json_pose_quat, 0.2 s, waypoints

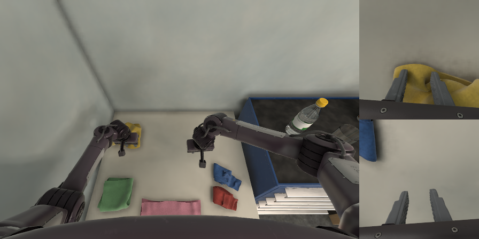R 474 -85 898, 20 1 -98, -8 100 0, 34. L 542 260 827, 16 0 -99, 1 100 0, 37. Base. Head 0 54. Camera 129 1 1641, 58 0 -82, 0 -100 0
{"right": {"position": [0.474, -0.085, 0.898], "rotation": [0.101, -0.041, 0.994, 0.003], "gripper": 0.034}, "left": {"position": [0.542, 0.260, 0.827], "rotation": [0.078, 0.005, 0.997, 0.000], "gripper": 0.037}, "base": [0.000, 0.000, 0.000], "head": [0.000, 0.950]}

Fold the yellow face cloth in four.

{"left": {"position": [0.541, 0.260, 0.827], "gripper": 0.034}}
